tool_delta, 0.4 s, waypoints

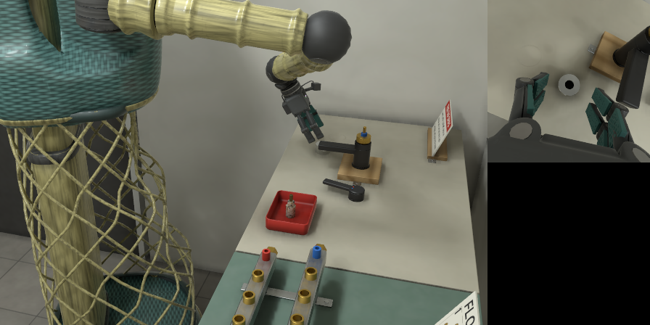R 227 770 1662, 50 86 -6, -12 -1 -99, 78. Base. Camera 842, 0 47 88, 100 0 0

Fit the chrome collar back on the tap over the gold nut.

R500500504500500501500 B500500500
